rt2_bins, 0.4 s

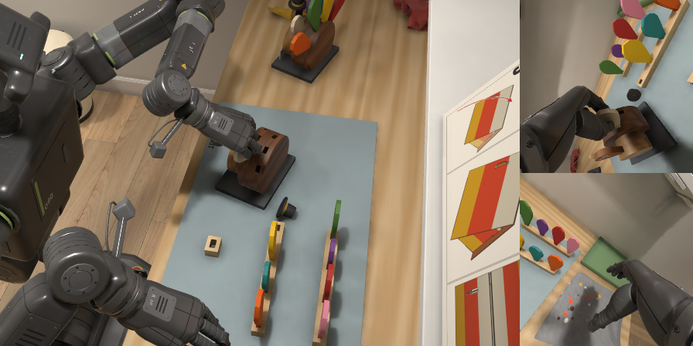R 464 -303 292, 0 0 -100, 100 0 0, 96, tips 15 -12 123, 21 106 124, 4 106 125, -13 107 122, -28 104 102. L 452 152 176, 17 42 -89, -95 29 -5, 5, tips 15 -36 124, 20 -56 126, 5 -57 125, -10 -40 66, -21 -39 59. Base. Camera 635 -600 1073, -12 61 -78, 98 19 0

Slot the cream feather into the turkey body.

0 128 128 128 128 128 128 0 128 128 128 128 128 128 128 128 128 128 128 128 128 128 128 128 128 128 128 128 128 235 128 134 129 128 124 129 128 125 129 128 128 128 128 128 128 128 128 128
